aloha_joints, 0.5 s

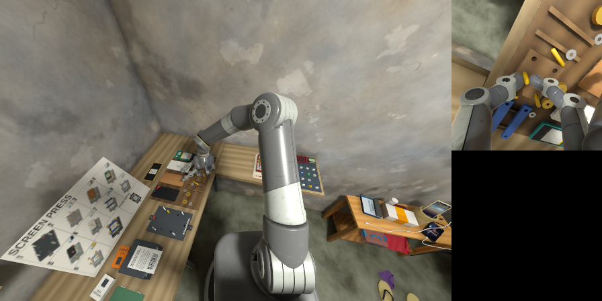R joints 3 47 38 104 -46 46 -62, 543 263 50, -2 10 -100, -21 97 10, 7, tips 0 -16 176, 30 124 158, 0 14 178, -30 125 157. Torso joints 764. Base. Camera 19 153 832, 67 -3 -74, -5 -100 0
[0.058, 0.822, 0.661, 1.813, -0.812, 0.807, -1.087, 0.04, 0.000, -0.016, 0.176, 0.030, 0.124, 0.158, 0.000, 0.014, 0.178, -0.030, 0.125, 0.157, 0.764, 0.000, 0.000, 0.000]

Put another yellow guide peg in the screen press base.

[0.058, 0.823, 0.660, 1.813, -0.812, 0.807, -1.086, 0.00, 0.000, -0.011, 0.174, 0.030, 0.119, 0.162, 0.000, 0.006, 0.176, -0.030, 0.117, 0.163, 0.764, 0.000, 0.000, 0.000]
